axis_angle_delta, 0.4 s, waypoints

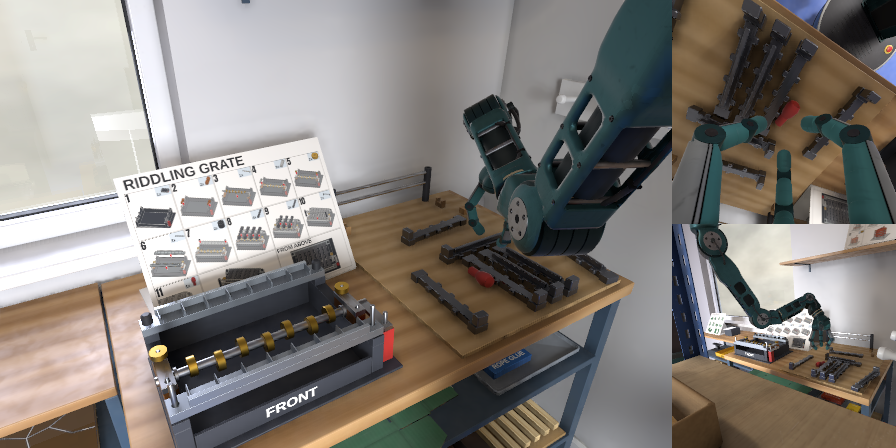R 510 -123 128, 0 0 -100, -30 95 1, 47, tips 0 -32 152, 27 16 152, -27 16 152. Base. Camera -205 324 562, 87 -15 -46, -18 -98 -1

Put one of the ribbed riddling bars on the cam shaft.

position: -0.1 -9.8 -4.2; rotation: -0.10 -0.08 0.99 1.8; gripper: 4.7; thumb: 0.0 0.0 0.0; index: 0.0 0.0 0.0; middle: 0.0 -0.1 0.0
base: 0.0 0.0 0.0
